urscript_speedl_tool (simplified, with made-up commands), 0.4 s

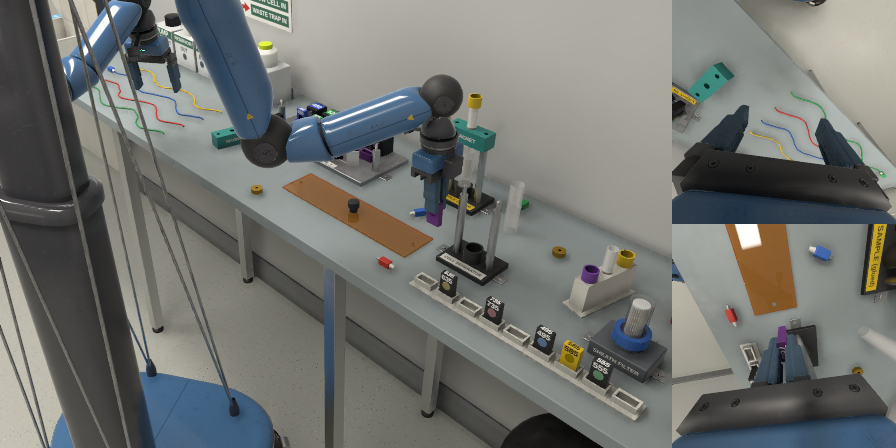R 195 709 1111, 4 100 1, 72 -3 69, 11. L -441 672 1601, 7 99 13, -97 4 24, 94. Base. Camera 824, 0 56 83, 100 0 0

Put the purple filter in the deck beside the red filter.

right: speedl(in_tool([0.207, 0.117, -0.005, 0.00, 0.00, 0.00]), a=5)
right: rq_move(255)
left: speedl(in_tool([0.000, 0.000, 0.000, 0.00, 0.00, 0.00]), a=5)
left: rq_move(0)
set_base([0.000, 0.000, 0.000])
